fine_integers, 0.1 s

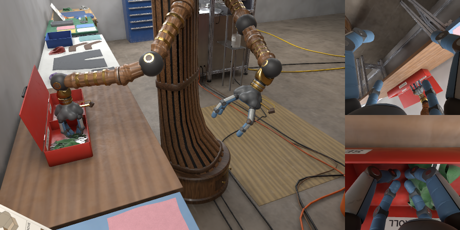R -308 -797 879, -2 2 -100, 4 -100 -2, 19, tips 0 -20 179, 20 0 179, 0 19 179, -20 0 179. L 406 -547 990, -44 -40 -81, 69 -72 -2, 160, tips 0 89 179, 90 0 179, 0 -90 179, -90 0 179. Base. Camera 643 -1505 1599, -41 76 -51, 89 46 -3
-30764,-79710,87944,-31163,-661,279,1940,0,-1979,17866,1969,20,17891,17,1921,17866,-2001,0,17896,40637,-54679,99038,25936,10608,-8575,15971,0,8942,17854,8956,9,17894,0,-8989,17872,-9010,-4,17906,0,0,0

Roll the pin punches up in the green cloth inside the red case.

-30544,-79819,88269,-31179,-650,264,2183,0,-2002,17916,2233,140,18008,154,2189,17952,-1968,0,17923,40665,-54697,99023,25932,10601,-8570,15949,0,8957,17851,9019,9,17837,0,-8939,17846,-9023,-4,17850,-8,-5,-1
